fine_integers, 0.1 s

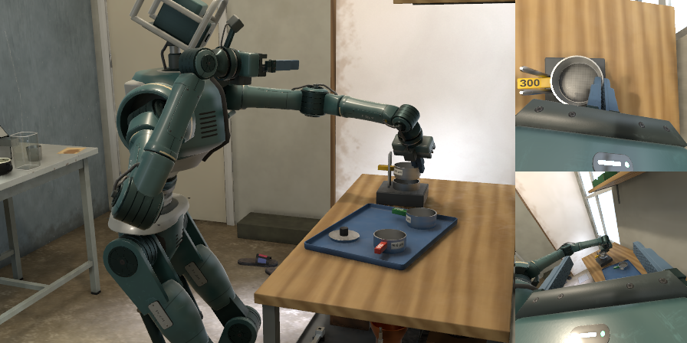R 335 -204 480, 56 82 -7, 82 -57 -4, 110. L 656 329 110, 20 53 -82, 94 -34 1, 3. Base. Camera 643 -1630 626, -23 94 -26, 97 23 -3
33502,-20380,47980,-17098,-8614,-15647,11000,65635,32907,10988,-22208,-15708,-7037,336,0,0,0

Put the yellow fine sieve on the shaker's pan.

33485,-20381,47987,-17095,-8615,-15650,11000,65607,32915,10664,-22223,-15693,-7029,0,0,1,0
